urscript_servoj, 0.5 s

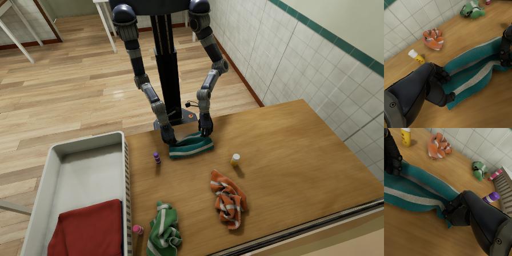R joints -4 19 -10 72 3 -53 17, 568 -88 823, 0 17 -99, 100 0 0, 0, tips 14 46 123, 22 51 126, 4 56 126, -12 44 119, -27 49 109. L joints 33 37 -75 76 15 -54 49, 568 86 848, 1 -17 -99, -100 -4 0, 32, tips 15 -24 124, 21 -71 125, 4 -71 125, -13 -71 121, -27 -73 109. Torso joints 670. Base. Camera 1154 -122 1733, -58 15 -80, 26 96 -1
servoj([-0.0656, 0.3348, -0.1733, 1.2551, 0.0496, -0.9171, 0.2941]) # right
rq_move(255) # right
set_thumb([0.014, 0.046, 0.123]) # right
set_index([0.022, 0.051, 0.126]) # right
set_middle([0.004, 0.056, 0.126]) # right
set_ring([-0.012, 0.044, 0.119]) # right
set_little([-0.027, 0.049, 0.109]) # right
servoj([0.5705, 0.6434, -1.3085, 1.3266, 0.2698, -0.9456, 0.8623]) # left
rq_move(170) # left
set_thumb([0.015, -0.024, 0.124]) # left
set_index([0.021, -0.071, 0.125]) # left
set_middle([0.004, -0.071, 0.125]) # left
set_ring([-0.013, -0.071, 0.121]) # left
set_little([-0.027, -0.073, 0.109]) # left
set_torso([0.670])
set_base([0.000, 0.000, 0.0000])

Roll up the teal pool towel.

servoj([-0.0655, 0.3354, -0.1732, 1.2504, 0.0509, -0.9162, 0.2937]) # right
set_thumb([0.019, 0.074, 0.109]) # right
set_index([0.019, 0.033, 0.117]) # right
set_middle([0.005, 0.046, 0.121]) # right
set_ring([-0.012, 0.044, 0.120]) # right
set_little([-0.027, 0.050, 0.109]) # right
servoj([0.4973, 0.5943, -1.2725, 1.2705, 0.1403, -0.9476, 1.0229]) # left
rq_move(172) # left
set_thumb([0.015, -0.023, 0.124]) # left
set_index([0.021, -0.070, 0.125]) # left
set_middle([0.004, -0.070, 0.125]) # left
set_little([-0.027, -0.072, 0.109]) # left
